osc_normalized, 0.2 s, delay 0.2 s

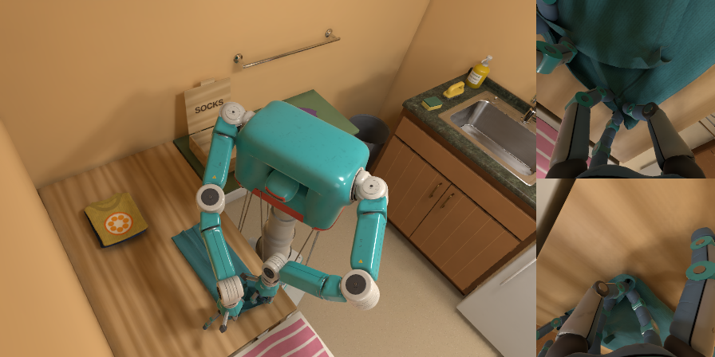R 476 57 18, -6 3 -100, -40 -92 0, 0, tips 0 -3 121, 95 0 109, 0 10 123, -30 0 123. L 360 118 16, 9 -3 -100, -37 -93 0, 0, tips 0 4 121, 30 0 123, 0 -10 123, -97 0 107. Base. Camera 956 286 1374, -61 -25 -76, -52 84 14

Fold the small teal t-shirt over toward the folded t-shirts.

[-0.008, -0.039, 0.069, 0.000, 0.000, 0.000, 1.00, 0.000, 0.000, 0.000, 0.000, 0.000, 0.000, 0.000, 0.000, 0.000, 0.000, 0.000, 0.000, -0.008, -0.040, 0.074, 0.000, 0.000, 0.000, 1.00, 0.000, 0.000, 0.000, 0.000, 0.000, 0.000, 0.000, 0.000, 0.000, 0.000, 0.000, 0.000, 0.000, 0.000, 0.000]
